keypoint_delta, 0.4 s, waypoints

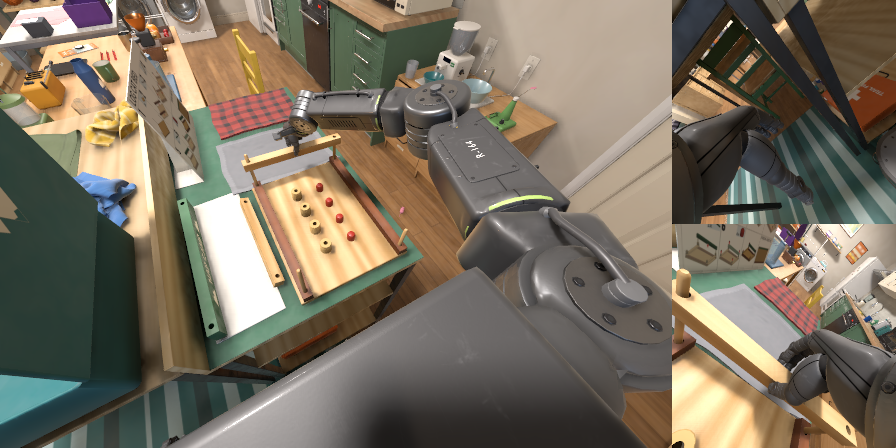R -128 478 604, -4 100 3, -46 -5 89, 20, tips 13 22 104, 20 55 106, 5 55 105, -8 36 47, -19 35 43. L -324 715 -143, 0 100 0, 47 0 -88, 81, tips 13 10 103, 18 -89 104, 3 -90 105, -11 -90 102, -24 -88 86. Base. Camera 1431, 0 83 56, 100 0 0

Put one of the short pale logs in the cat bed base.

R500510499493499514507500488t504534483i497480492m499484493r500499501l500500500 L500500500500500500500500500 B500500500
